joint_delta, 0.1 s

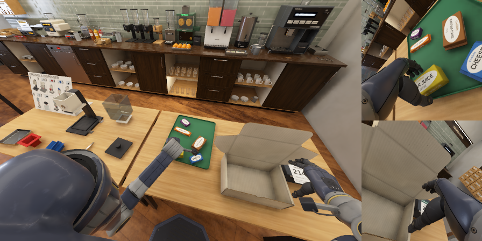R joints 16 5 20 129 32 -86 -29, 426 -299 203, 34 3 -94, 94 8 34, 96, tips 15 -12 123, 21 106 124, 4 106 125, -13 107 122, -28 104 102. L joints 74 11 -92 107 -18 -81 32, 442 216 38, -5 17 -98, -96 -28 0, 70, tips 15 -4 125, 21 -89 126, 4 -88 125, -12 -88 122, -27 -84 111. Torso joints 616. Base. Camera 107 31 679, 65 27 -71, 39 -92 0

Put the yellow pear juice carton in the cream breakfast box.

R500499500500500501500500 L528491476491492515499484t500491500i500510500m500512500r500512500l500506499 B500500500
